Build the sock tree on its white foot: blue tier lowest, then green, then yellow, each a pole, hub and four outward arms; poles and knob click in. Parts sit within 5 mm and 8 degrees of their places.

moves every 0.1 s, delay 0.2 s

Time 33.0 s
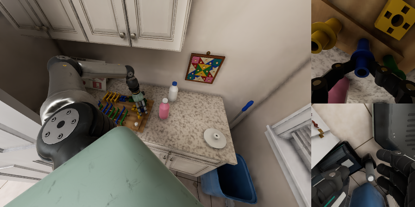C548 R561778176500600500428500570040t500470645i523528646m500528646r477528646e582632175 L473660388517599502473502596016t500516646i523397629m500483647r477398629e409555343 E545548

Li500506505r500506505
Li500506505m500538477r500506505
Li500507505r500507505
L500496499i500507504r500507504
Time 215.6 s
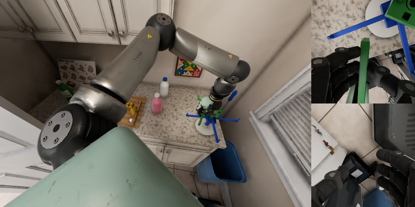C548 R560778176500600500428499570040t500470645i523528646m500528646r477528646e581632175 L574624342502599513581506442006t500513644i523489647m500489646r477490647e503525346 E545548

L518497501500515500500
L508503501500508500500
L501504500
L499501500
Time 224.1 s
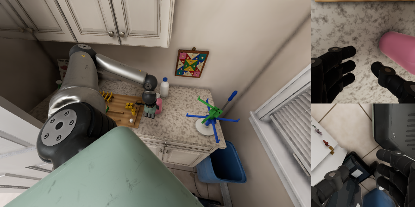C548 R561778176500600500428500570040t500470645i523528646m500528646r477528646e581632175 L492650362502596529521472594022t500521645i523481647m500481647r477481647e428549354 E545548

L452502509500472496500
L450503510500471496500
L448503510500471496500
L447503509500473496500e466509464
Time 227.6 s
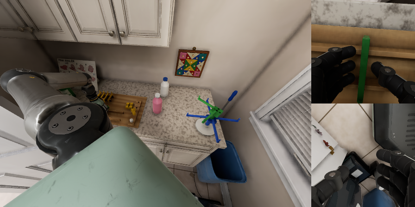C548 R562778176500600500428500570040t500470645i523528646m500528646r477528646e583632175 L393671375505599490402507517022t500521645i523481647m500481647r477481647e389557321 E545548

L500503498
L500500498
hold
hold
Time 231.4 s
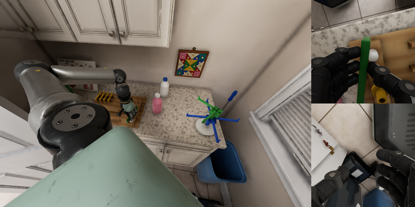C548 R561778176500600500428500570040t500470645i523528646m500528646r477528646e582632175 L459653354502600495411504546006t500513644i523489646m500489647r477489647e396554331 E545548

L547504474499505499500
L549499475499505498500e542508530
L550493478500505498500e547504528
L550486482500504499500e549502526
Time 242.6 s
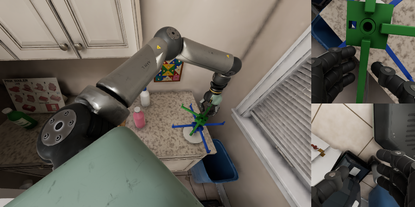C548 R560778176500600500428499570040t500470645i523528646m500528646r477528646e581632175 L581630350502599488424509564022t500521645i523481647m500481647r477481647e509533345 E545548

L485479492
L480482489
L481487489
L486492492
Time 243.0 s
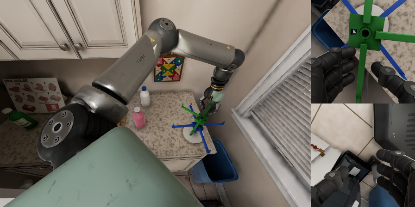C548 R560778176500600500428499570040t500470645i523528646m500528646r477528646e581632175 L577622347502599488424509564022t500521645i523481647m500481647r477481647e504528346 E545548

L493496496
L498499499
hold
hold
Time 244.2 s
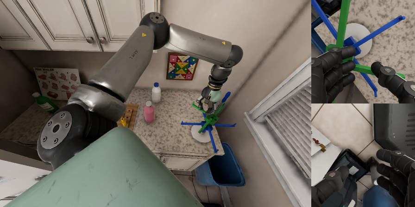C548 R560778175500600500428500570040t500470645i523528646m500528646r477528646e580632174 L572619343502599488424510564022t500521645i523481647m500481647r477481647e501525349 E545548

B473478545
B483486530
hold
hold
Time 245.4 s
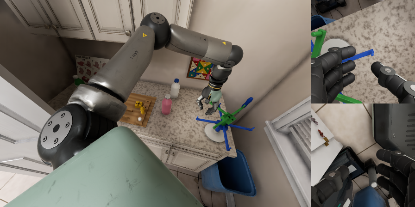C548 R561778176500600500428499570040t500470645i523528646m500528646r477528646e581632176 L572619345502599488424509564022t500521645i523481647m500481647r477481647e499525349 E545548

L496493500
L492487499
L481486500500499500500
L469491501500498500500
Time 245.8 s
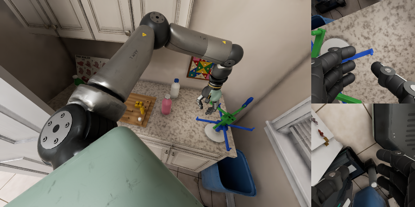C548 R560778176500600500428499570040t500470645i523528646m500528646r477528646e581632175 L572618344502599488424509564022t500521645i523481647m500481647r477481647e498525348 E545548

L457499503500497500500
L449506504500497500500
R499499500 L446510503500497500500e453504513
L446512503500497500500
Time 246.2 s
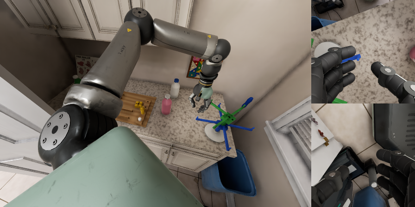C548 R561778176500600500428499570040t500470645i523528646m500528646r477528646e581632175 L558615345503599489422509561022t500521645i523481647m500481647r477481647e486523352 E545548

L448513503499497501500
L448515504499497501500
L449517505500497501500
L450519505500497501500
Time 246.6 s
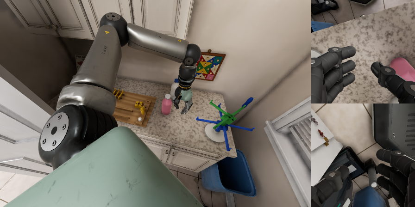C548 R561778176500600500428500570040t500470645i523528646m500528646r477528646e581632175 L535621347503599488419509557022t500521645i523481647m500481647r477481647e464527357 E545548

L451521506500497501500e458514497
L452523507500497500500
L454523509500496500500
L453525510500496501500
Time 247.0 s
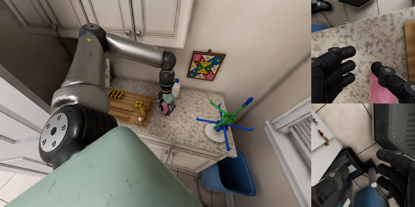C548 R561778176500600500428500570040t500470645i523528646m500528646r477528646e582632175 L513630350503599488416509554022t500521645i523481647m500481647r477481647e444533357 E545548

L454526511500497501500
L456526513501497501500
L456526516501497501500
L456526517500497501500e469523484
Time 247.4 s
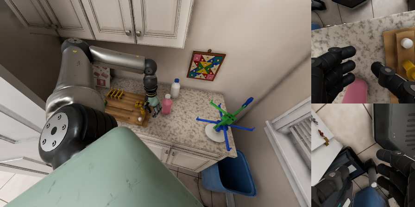C548 R561778176500600500428500570040t500470645i523528646m500528646r477528646e582632175 L496640354504599488414509549022t500521645i523481647m500481647r477481647e425543352 E545548

Re499500501 L457526518500497501500e473522483
L457526520501496501500
L457523520501496500500
L456521520500497500500
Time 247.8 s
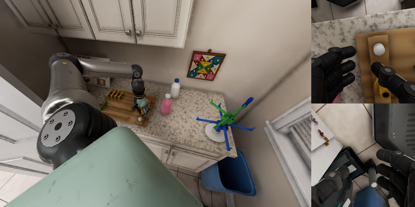C548 R561778176500600500428500570040t500470645i523528646m500528646r477528646e582632175 L475653363503599488411508545022t500521645i523481647m500481647r477481647e411554345 E545548

L456519520500497500500
L454517520501497501500
L453514519501497501500
L452512519501497501500
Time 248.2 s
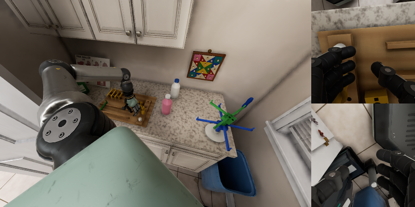C548 R561778176500600500428500570040t500470645i523528646m500528646r477528646e582632175 L458662372504599488409509541022t500521645i523481647m500481647r477481647e404557339 E545548

L452509518501497500500
L450506517500497500500
L450503515500497501500
L449501514501497501500
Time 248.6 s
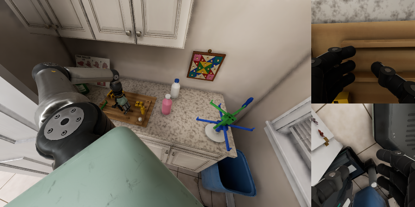C548 R561778176500600500428500570040t500470645i523528646m500528646r477528646e582632175 L434668382505599489407508536022t500521645i523481647m500481647r477481647e400558335 E545548

L448498512501497501500
L448495510500497500500
L447493508500497500500
L449491507500497501500
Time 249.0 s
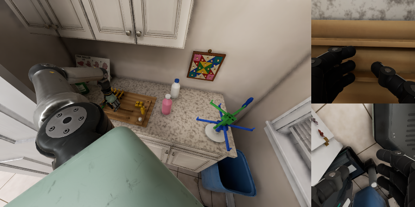C548 R561778176500600500428500570040t500470645i523528646m500528646r477528646e582632175 L412669388505599489405508532022t500521645i523481647m500481647r477481647e399558333 E545548

L451491506500497501500
L456491506501497501500
L467492504501498501500
L480495502
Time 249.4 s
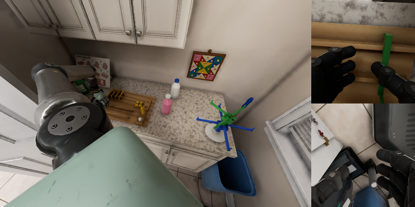C548 R562778176500600500428500570040t500470645i523528646m500528646r477528646e582632175 L390666392505599489404508527022t500521645i523481647m500481647r477481647e400558335 E545548

L491497500
L497498499
hold
hold
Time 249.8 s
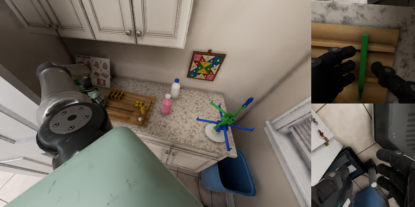C548 R562778176500600500428500570040t500470645i523528646m500528646r477528646e582632175 L382664393505599490404507526022t500521645i523481647m500481647r477481647e402558337 E545548

hold
hold
L501499498
L502499498500499500500
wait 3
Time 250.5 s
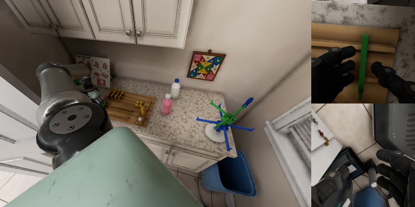C548 R561778176500600500428500570040t500470645i523528646m500528646r477528646e582632175 L382665393505599490404507525022t500521645i523481647m500481647r477481647e402558337 E545548

L500502498
L500506498
L500512498500501500500
L500517499
L500517499
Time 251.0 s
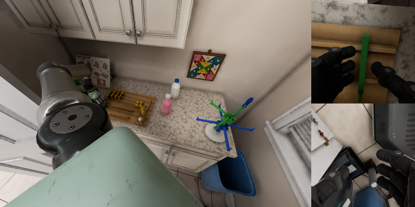C548 R562778176500600500428500570040t500470645i523528646m500528646r477528646e582632175 L382666393505599490403507525022t500521645i523481647m500481647r477481647e403559337 E545548

L501516499501500501500
L500512498
L500508498
L500503498
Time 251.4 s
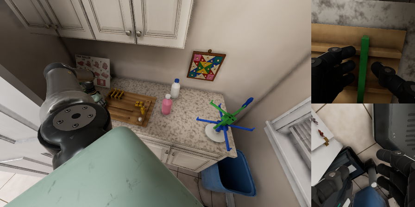C548 R561778176500600500428500570040t500470645i523528646m500528646r477528646e582632175 L383674392504599489404507526022t500521645i523481647m500481647r477481647e405561339 E545548

hold
hold
L500499499
hold
hold
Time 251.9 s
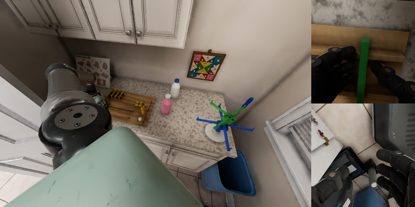C548 R561778176500600500428500570040t500470645i523528646m500528646r477528646e582632175 L383677392504599490404506526022t500521645i523481647m500481647r477481647e406561340 E545548

Lt500498500i500502500m500503500r500502500
Lt500495500i500505500m500506500r500506500
hold
Lt500495500i500505500m500506500r500506500
Lt500495500i500505500m500506500r500506500
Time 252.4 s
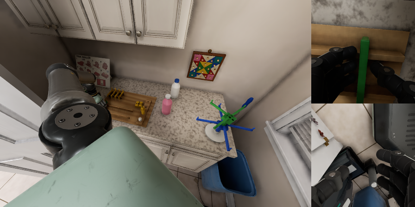C548 R561778176500600500428500570040t500470645i523528646m500528646r477528646e582632175 L383677392504599490404506526017t500519645i523483647m500484647r477484647e406561340 E545548

Lt500495500i500505500m500506500r500506500
Lt500501500i500505500m500501499r500506499
Lt500495498i500502499m500504498r500503498
Lt500485493i500506497m500509496r500507496
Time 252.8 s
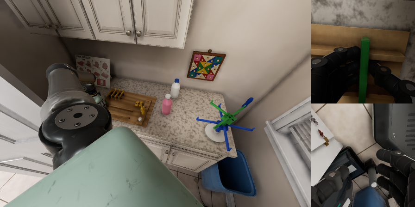C548 R561778176500600500428500570040t500470645i523528646m500528646r477528646e582632175 L383677392504599490404506526009t500515645i523487647m500489648r477489647e406561340 E545548

Lt500475488i500510495m500513495r500511495
Lt500473486i500512494m500514494r500513494
Lt500475486
Lt500476487i500513495
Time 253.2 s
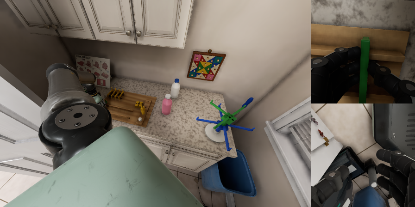C548 R561778176500600500428500570040t500470645i523528646m500528646r477528646e582632175 L383677392504599490404506526007t500514645i523489646m500490647r477491646e406561340 E545548

Lr500514494
L500497499m500515494
L500492499
L501485498
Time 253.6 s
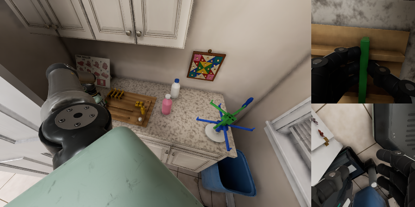C548 R561778176500600500428500570040t500470645i523528646m500528646r477528646e582632175 L383677392504599490404506526006t500513644i523489646m500490647r477490646e406561340 E545548

L507479498500502499500
L515476499499505499500
L529476501499510500500
L542479502500515500500
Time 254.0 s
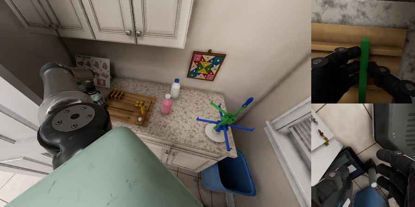C548 R562778176500600500428500570040t500470645i523528646m500528646r477528646e582632175 L384671393504599490404507527006t500513644i523489646m500490647r477490647e404559338 E545548

L549482501500517500500
L550485499499517500500
L552487498499516500500
L553488496500516500500
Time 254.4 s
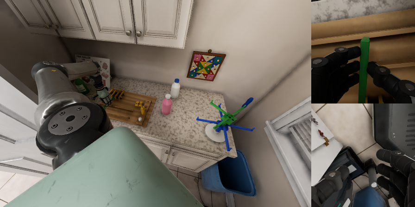C548 R561778176500600500428500570040t500470645i523528646m500528646r477528646e582632175 L402661394502599489413506548006t500513644i523489646m500490647r477490647e401557335 E545548

L552490493500516499500
L552491490500516499500
L552492488500515500500
L551492486500514500500
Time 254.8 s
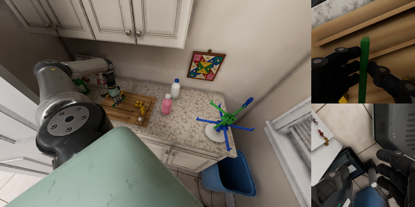C548 R561778176500600500428500570040t500470645i523528646m500528646r477528646e582632175 L425657392499599489427507568006t500513644i523489646m500490647r477490647e402556337 E545548

L551492484500514499500
L550493482499514499500
L550493480499515500500
L548493479500514500500
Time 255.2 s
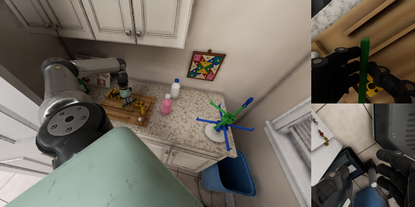C548 R561778176500600500428500570040t500470645i523528646m500528646r477528646e582632175 L444654387497599490442506581006t500513644i523489646m500490647r477490647e406556340 E545548

L549491477500515499500
L547490477500514499500
L548489477500514500500e527496517
Re500500501 L547488479500514500500e532490518
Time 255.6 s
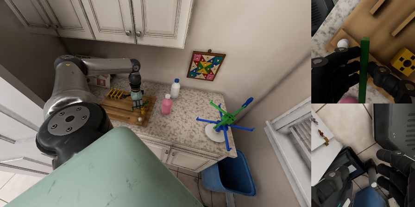C548 R561778176500600500428500570040t500470645i523528646m500528646r477528646e582632175 L468651377494599491464506593006t500513644i523489646m500490647r477490647e413556346 E545548

Re501500501 L548485480500515499500e536483517
L547483480499515499500e540478515
L547481481500515500500e543472514
L548479482500514500500e548468511
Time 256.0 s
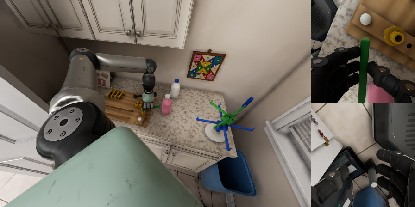C548 R561778176500600500428500570040t500470645i523528646m500528646r477528646e582632175 L489645369493599493485506599006t500513644i523489646m500490647r477490647e426552353 E545548

L547477484500514500500e548469507
L547476486500514500500
L546475488500514499500e546476500
L546475490499513499500e545475497
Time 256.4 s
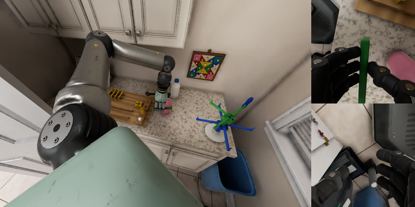C548 R561778176500600500428499570040t500470645i523528646m500528646r477528646e582632175 L509636362491599495507506600006t500513644i523489646m500490647r477490647e446539359 E545548

L545477492500513500500i500514493e546480495
L541484492500512500500e542487494
L534494493500510499500e535493494
L523505495500507499500
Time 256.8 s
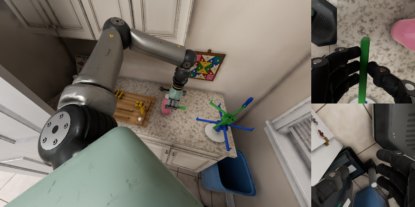C548 R561778176500600500428499570040t500470645i523528646m500528646r477528646e581632176 L529627358489599496527506596006t500513644i523489646m500490647r477490647e465530358 E545548

L512512497500504500500
L504513499
L500509500
L499502500500500499500
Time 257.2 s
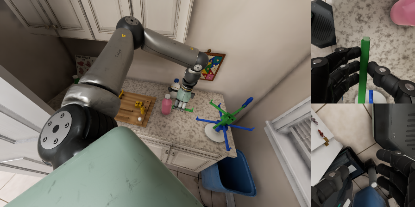C548 R561778176500600500428499570040t500470645i523528646m500528646r477528646e581632176 L538629357489599497535507593006t500513644i523489646m500490647r477490647e477529356 E545548

hold
hold
hold
hold
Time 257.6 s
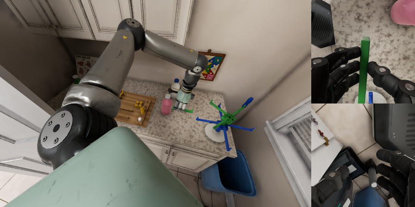C548 R561778176500600500428500570040t500470645i523528646m500528646r477528646e581632175 L538631357490599497535507593006t500513644i523489646m500490647r477490647e478530356 E545548

hold
L498500500
hold
L498499499
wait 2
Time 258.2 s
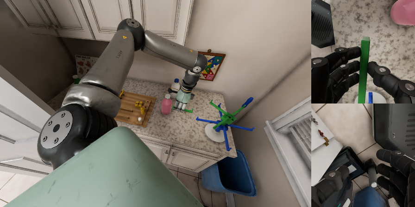C548 R561778176500600500428499570040t500470645i523528646m500528646r477528646e581632175 L538631357490599497535507593006t500513644i523489646m500490647r477490647e478530357 E545548

B504500496
B514498486
B527497474
B534496468
B533496469
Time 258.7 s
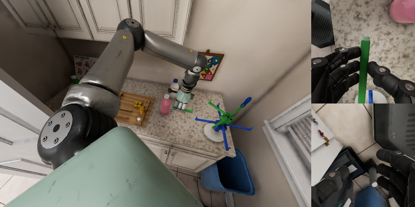C548 R562778177500600501428500570040t500470645i523528646m500528646r477528646e583632177 L539630357490599497535506593006t500513644i523489646m500490647r477490647e479530358 E545548

B524497478
hold
hold
hold
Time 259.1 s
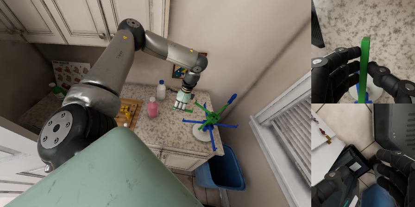C548 R559778175499600500428499570040t500470645i523528646m500528646r477528646e579632174 L537632356489599496535507593006t500513644i523489646m500490647r477490647e475530354 E545548

hold
hold
hold
hold
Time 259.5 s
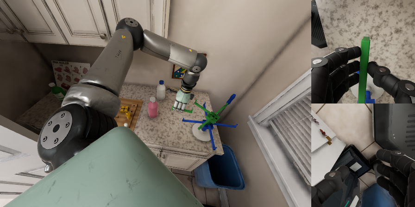C548 R562778176500600501428500570040t500470645i523528646m500528646r477528646e583632177 L538630357490600497536506593006t500513644i523489646m500490647r477490647e479530358 E545548

hold
hold
hold
R500500500 L501493498
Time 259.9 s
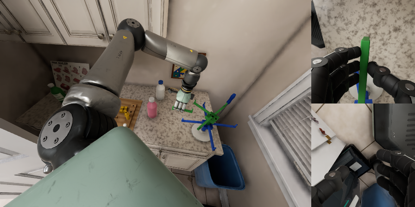C548 R560778176499600500428499570040t500470645i523528646m500528646r477528646e580632175 L538631357489599497535507593006t500513644i523489646m500490647r477490647e476530356 E545548

R501500501 L508488497500502500500
L520485491500505500500
L532484484500508500500
L541487479500511500500e543483480
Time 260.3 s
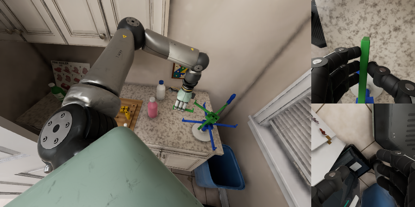C548 R561778176500600500428500570040t500470645i523528646m500528646r477528646e582632176 L540628356490599497537506593006t500513644i523489646m500490647r477490647e479529356 E545548

L546489476500512500500i500513495e549484475
L547491476501512500500e547493475
L548492476500513499500e547498473
L547493477500513499500
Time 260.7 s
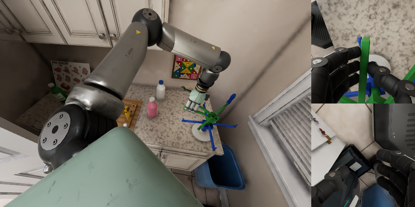C548 R561778176500600500428499570040t500470645i523528646m500528646r477528646e581632175 L556623348489599499550507586006t500513644i523489646m500490647r477490647e495523349 E545548

L547492476500513499500
L547492476500513500500
L547493476501513500500
L542497478501511499500
